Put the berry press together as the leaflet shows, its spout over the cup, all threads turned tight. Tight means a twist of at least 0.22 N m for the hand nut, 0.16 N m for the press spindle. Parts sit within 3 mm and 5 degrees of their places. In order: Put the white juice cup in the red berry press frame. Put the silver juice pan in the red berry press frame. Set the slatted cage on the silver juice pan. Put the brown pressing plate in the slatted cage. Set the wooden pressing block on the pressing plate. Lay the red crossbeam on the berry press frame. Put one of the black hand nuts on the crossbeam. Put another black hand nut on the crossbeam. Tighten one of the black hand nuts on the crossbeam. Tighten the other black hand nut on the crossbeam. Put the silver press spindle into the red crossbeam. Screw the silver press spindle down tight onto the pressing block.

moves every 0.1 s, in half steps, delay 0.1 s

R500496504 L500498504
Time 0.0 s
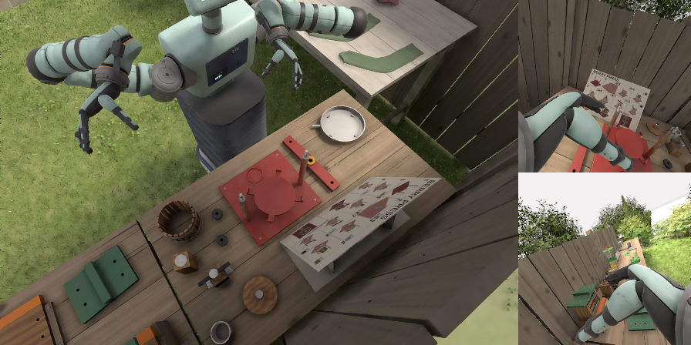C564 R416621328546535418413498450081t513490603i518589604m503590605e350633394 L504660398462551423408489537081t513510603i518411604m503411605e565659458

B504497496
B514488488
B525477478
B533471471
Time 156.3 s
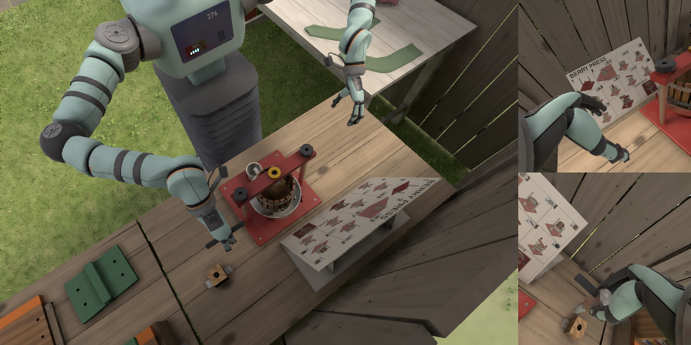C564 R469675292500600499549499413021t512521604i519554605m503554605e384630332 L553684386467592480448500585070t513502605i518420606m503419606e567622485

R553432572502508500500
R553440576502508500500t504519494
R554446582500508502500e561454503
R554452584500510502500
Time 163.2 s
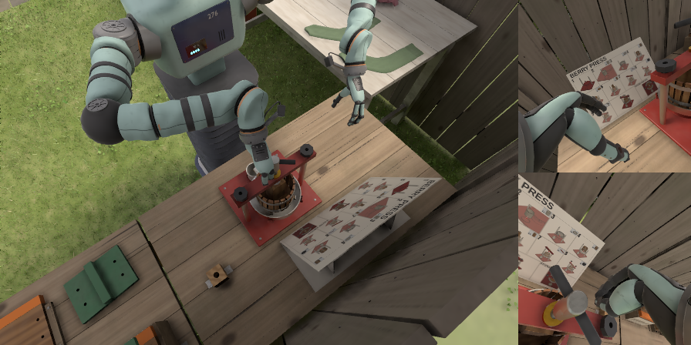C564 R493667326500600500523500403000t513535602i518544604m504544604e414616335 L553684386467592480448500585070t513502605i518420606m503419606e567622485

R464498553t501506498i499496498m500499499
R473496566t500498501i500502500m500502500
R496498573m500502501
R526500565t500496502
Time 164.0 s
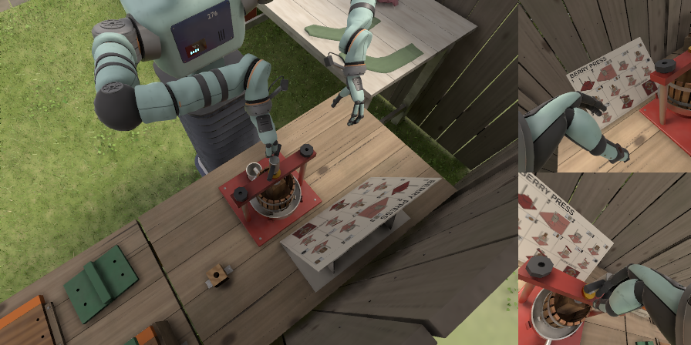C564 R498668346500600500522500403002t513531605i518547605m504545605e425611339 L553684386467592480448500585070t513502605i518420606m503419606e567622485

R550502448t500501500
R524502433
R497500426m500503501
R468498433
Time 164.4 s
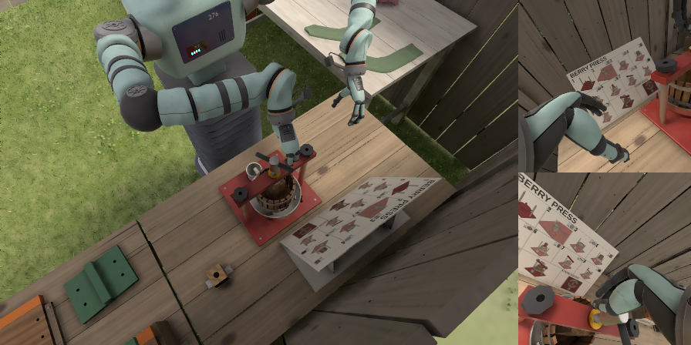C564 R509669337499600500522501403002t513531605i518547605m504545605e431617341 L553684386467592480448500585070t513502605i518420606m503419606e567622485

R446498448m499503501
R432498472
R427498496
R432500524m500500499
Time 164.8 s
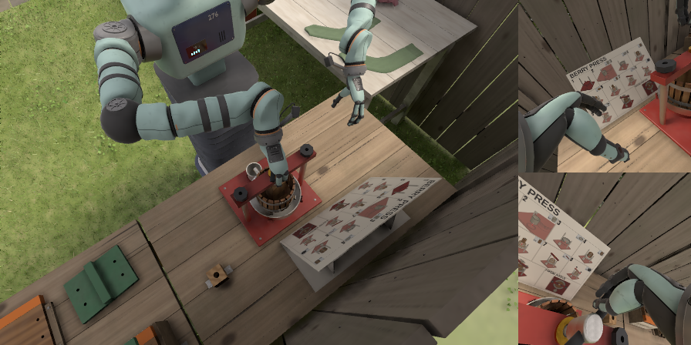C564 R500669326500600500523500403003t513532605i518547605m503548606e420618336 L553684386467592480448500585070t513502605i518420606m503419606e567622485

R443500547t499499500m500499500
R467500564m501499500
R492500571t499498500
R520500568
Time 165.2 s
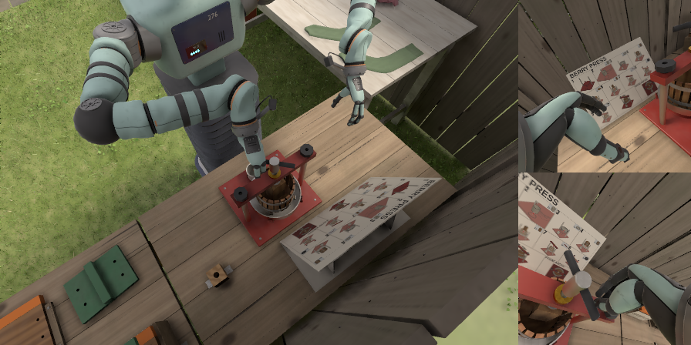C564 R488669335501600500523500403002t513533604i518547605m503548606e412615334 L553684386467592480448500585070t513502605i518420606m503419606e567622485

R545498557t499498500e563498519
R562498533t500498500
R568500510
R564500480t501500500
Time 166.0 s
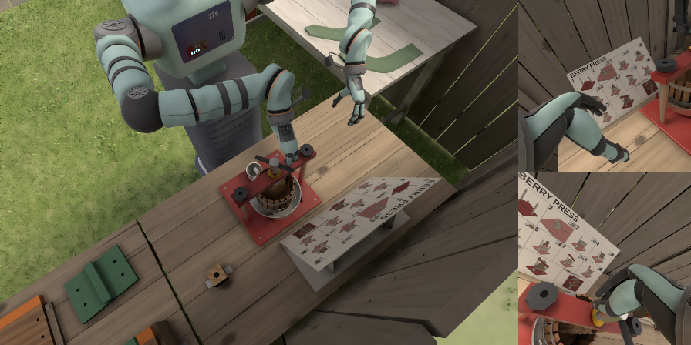C564 R509670338499600500522501403003t513531604i518547605m504546605e431618341 L553685386467592480448500585070t513502605i518420606m503419606e567622485

R451498443
R434498467m500502500
R426498491
R429498516
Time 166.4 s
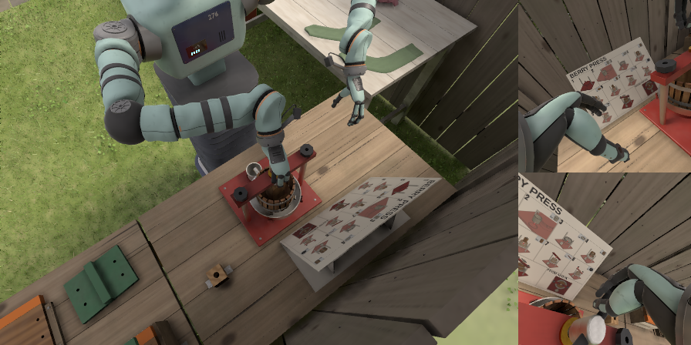C564 R501671326500600500523500403003t513532604i518547605m503548605e421620336 L553684386467592480448500585070t513502605i518420606m503419606e567622485

R440500541m500499500
R461500561
R486500570t499498501
R514500571
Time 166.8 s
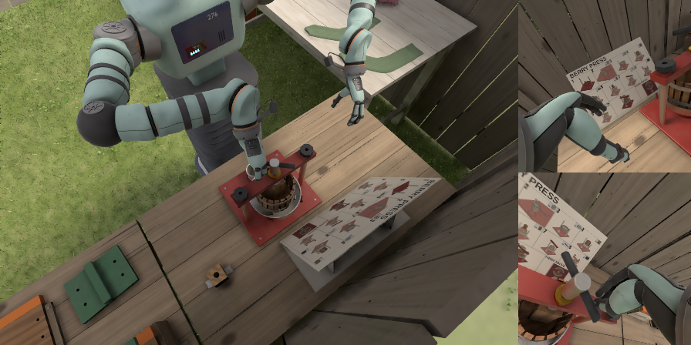C564 R488671334501600500523499403002t513533604i518547605m503548605e412616334 L553684386467592480448500585070t513502605i518420606m503419606e567622485

R539498560t499498501e560496517
R559498539
R568500516t500499500
R565500486t501500500
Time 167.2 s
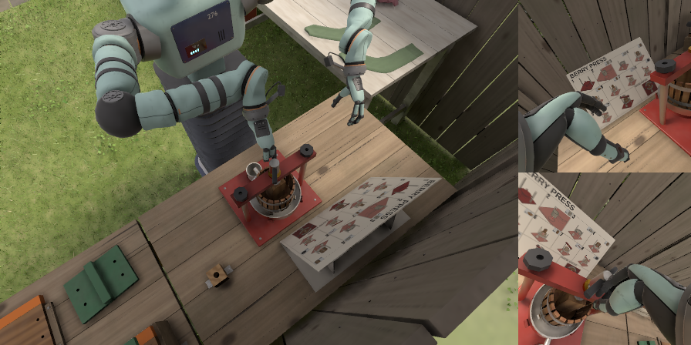C564 R498672347500600500522500403003t512531605i518547605m503545604e427615339 L553684386467592480448500585070t513502605i518420606m503419606e567622485

R558502459
R537502439
R511502426m500504501
R482500430m500504501
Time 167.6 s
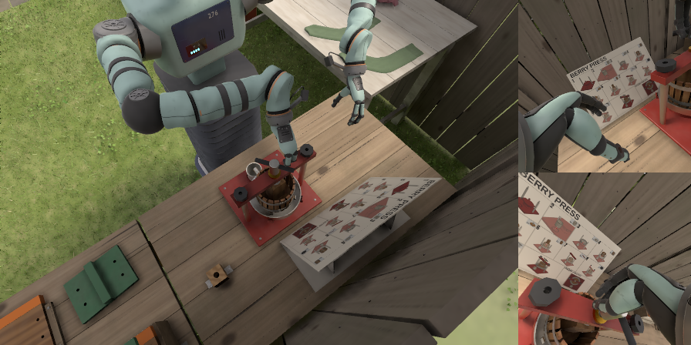C564 R509672339499600500522501402003t513531605i518547605m503545604e432619341 L553684386467592480448500585070t513502605i518420606m503419606e567622485

R457498441m500503501
R437498461
R428498484
R429498512
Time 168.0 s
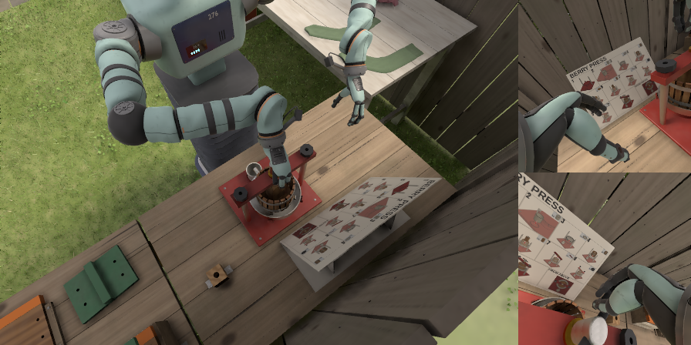C564 R501673326500600500523500403004t513531605i518547605m503549605e422621336 L553684386467592480448500585070t513502605i518420606m503419606e567622485

R438500535t499501499m500499500
R456500555t498500500
R478500569t498499500m500498500
R506500572e535492510
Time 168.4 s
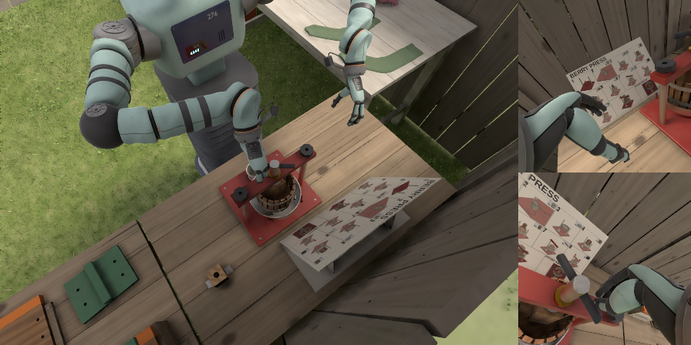C564 R488673335501600500523500403002t513533604i518547605m503548606e413617334 L553684386467592480448500585070t513502605i518420606m503419606e567622485

R534500563t499498500
R555500544t500498500
R567498522
R566498494t501500500
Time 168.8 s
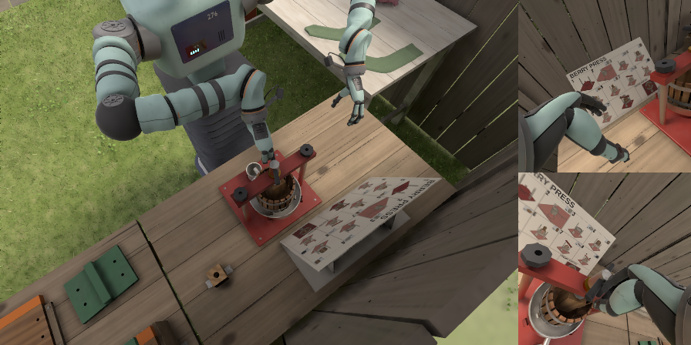C564 R495674346500600500522500403003t512532604i517547605m503547606e423616337 L553684386467592480448500585070t513502605i518420606m503419606e567622485

R561500469m500504501
R542502443m500504501
R520502427m500505501
R490502429
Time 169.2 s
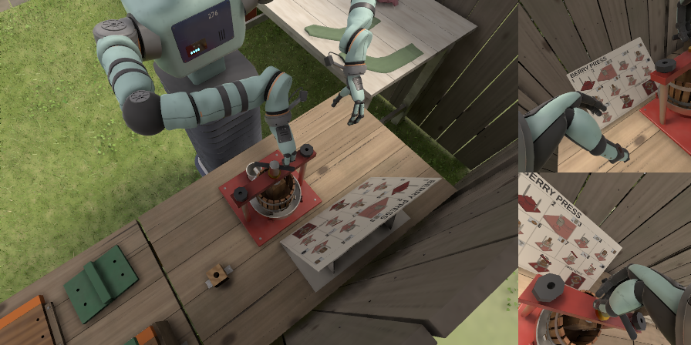C564 R509674338499600500522501403002t512531604i518547605m503546605e431621340 L553684386467592480448500585070t513502605i518420606m503419606e567622485

R465500438m500503501
R450498455
R447496474
R452498489
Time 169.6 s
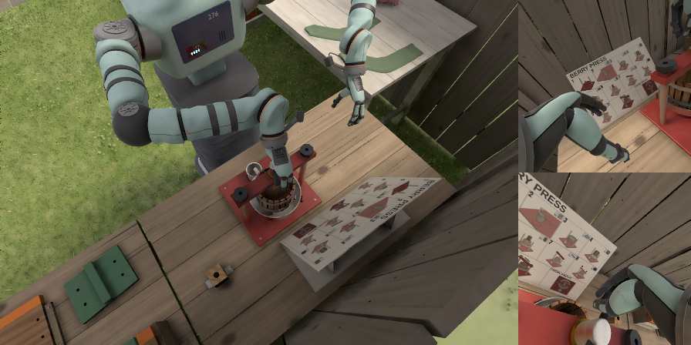C564 R503675327500600500523500403004t512532604i518547605m503549606e424623337 L553684386467592480448500585070t513502605i518420606m503419606e567622485

R462498500m500499500
R470498505
R477498507m500498499
R481500508
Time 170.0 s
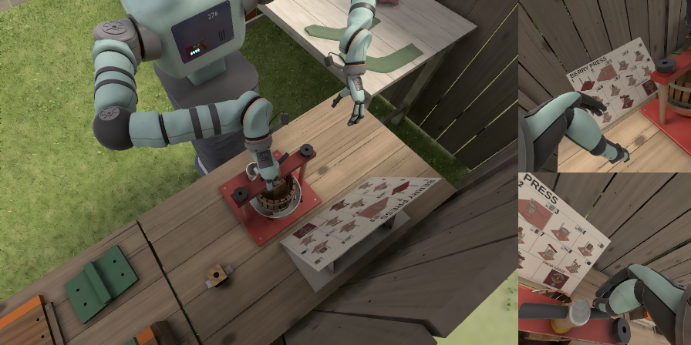C564 R495675326500600500523500403001t515534604i518547605m503548606e415622334 L553684386467592480448500585070t513502605i518420606m503419606e567622485

R483500508t497497501
Rt495495501
hold
Rt493492502
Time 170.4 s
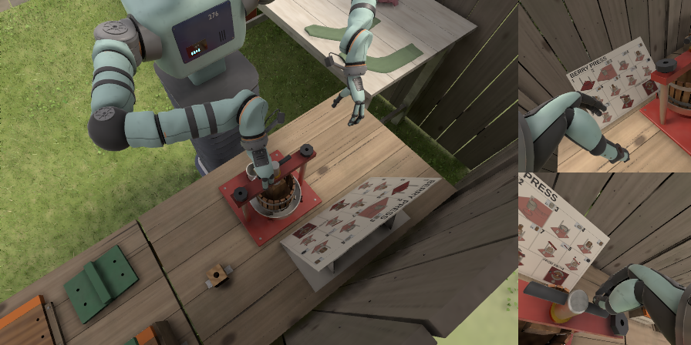C564 R493675327500600500522500403000t516536603i518547605m503547605e414621334 L553684386467592480448500585070t513502605i518420606m503419606e567622485

hold
Rt492491502
R491498505t492491501
R487500508t491491501
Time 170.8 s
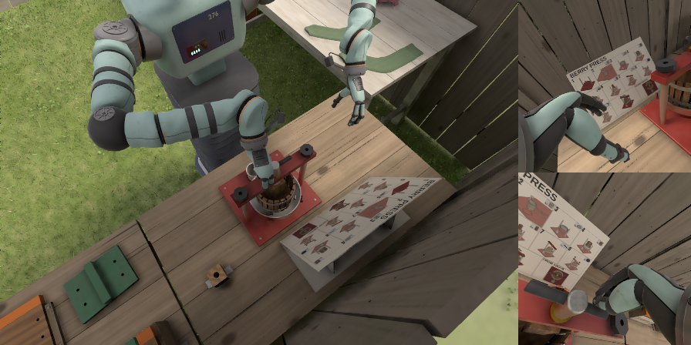C564 R493675327500600500522500403000t515535604i518547605m503547605e414621334 L553684386467592480448500585070t513502605i518420606m503419606e567622485

Rt492490501
R491500505t492489502
Rt492488502
hold
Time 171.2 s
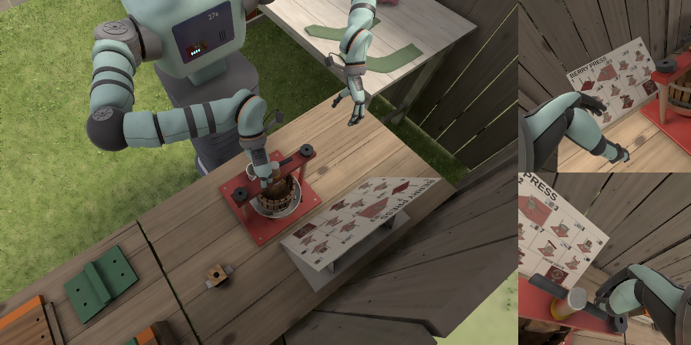C564 R492675327500600500522500403000t514535603i518547605m503547605e413621334 L553684386467592480448500585070t513502605i518420606m503419606e567622485

Rt492488502
R494498503t492487502
R500496498
R505488493
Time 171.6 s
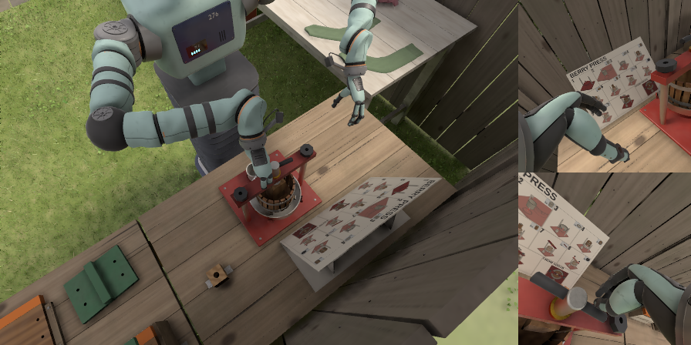C564 R492675327500600500522500402002t512532604i518547605m503547605e414621334 L553684386467592480448500585070t513502605i518420606m503419606e567622485

R504468496
R498448500t498490501i500504500m500503500
R492444499t503492500i500509500m500509500
R485450496t506494499i500514500m500514500
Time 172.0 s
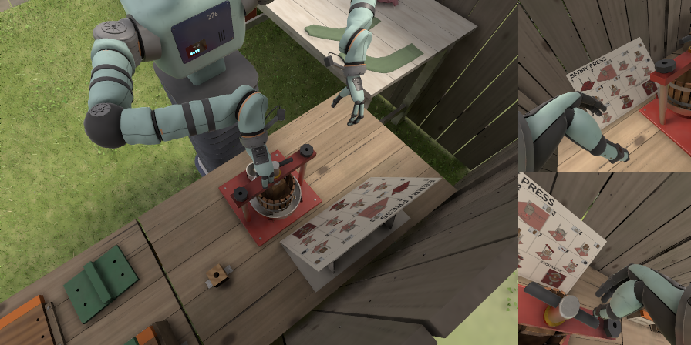C564 R493669326500600500522500403013t506522606i518547605m503548605e414618334 L553684386467592480448500585070t513502605i518420606m503419606e567622485

R466464488t506492499i500517501m500517501
R445480478t504488499i500518500m500518500
R424498473t502484499i500518500m500518500e428512488
R412512468t501486500i500515500m500515500
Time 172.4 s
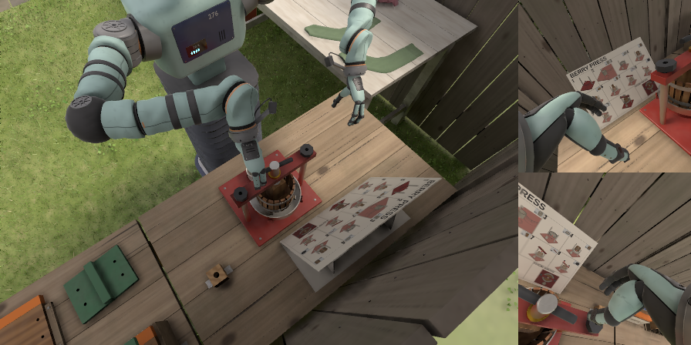C564 R484661322500600500523500403047t512510605i518569605m503569605e402615333 L553684386467592480448500585070t513502605i518420606m503419606e567622485

R407524467t500491500i500509500m500509500
R410534468
R414538468
R416538468
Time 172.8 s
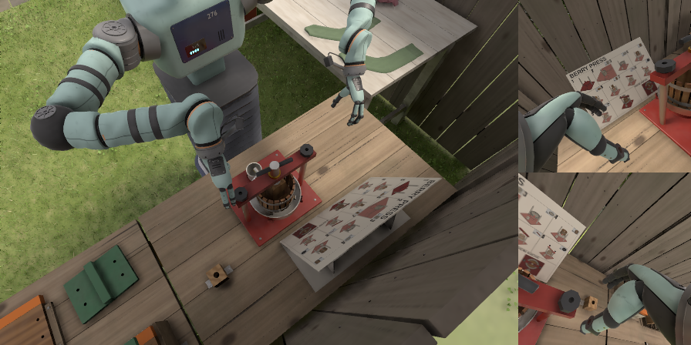C564 R467667316500600500523500403069t513498605i518580606m503580605e387618333 L553684386467592480448500585070t513502605i518420606m503419606e567622485

R416538470
R416540470
R416540468
R418540469
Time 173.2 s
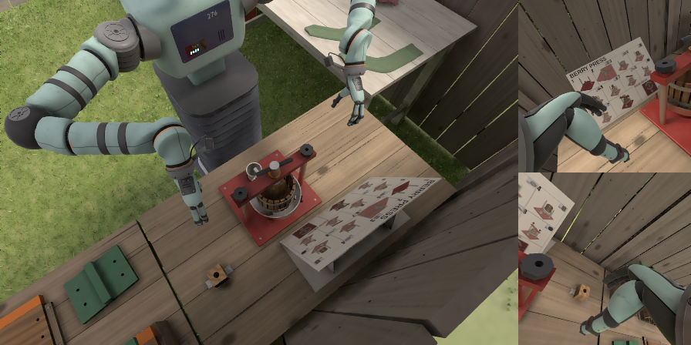C564 R449676309500600500523500403070t513498605i518581605m503580605e369622337 L553684386467592480448500585070t513502605i518420606m503419606e567622485

R435532475
R454522483
R475510493
hold
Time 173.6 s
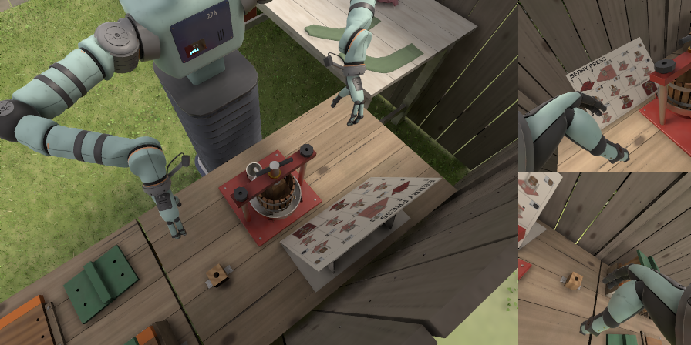C564 R434684303500600500523500403070t513498605i518581605m503580605e357623342 L553684386467592480448500585070t513502605i518420606m503419606e567622485

hold
hold
hold
hold
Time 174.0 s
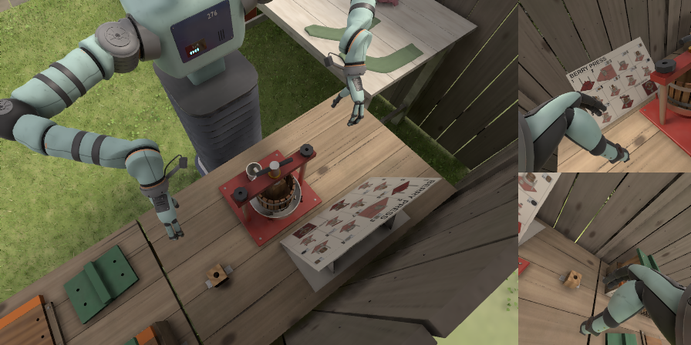C564 R433684303500600500523500403070t513498605i518581605m503580605e357622343 L553684386467592480448500585070t513502605i518420606m503419606e567622485

R500498502
hold
hold
hold
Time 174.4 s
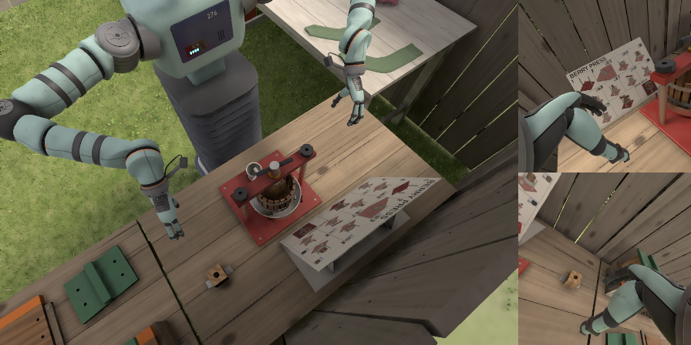C564 R433684303500600500523500403070t513498605i518581605m503580605e357623342 L553684386467592480448500585070t513502605i518420606m503419606e567622485

hold
hold
hold
hold
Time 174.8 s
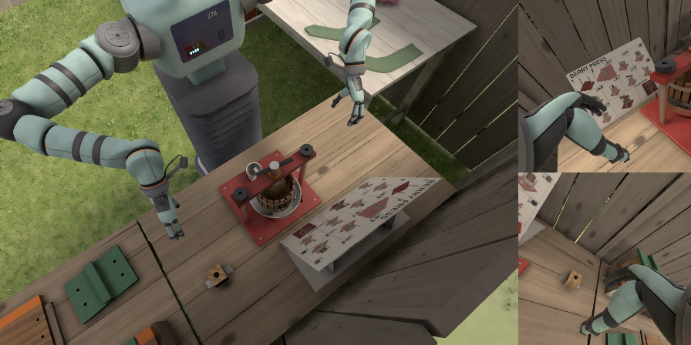C564 R434684303500600500523500403070t513498605i518581605m503580605e357623342 L553684386467592480448500585070t513502605i518420606m503419606e567622485

done
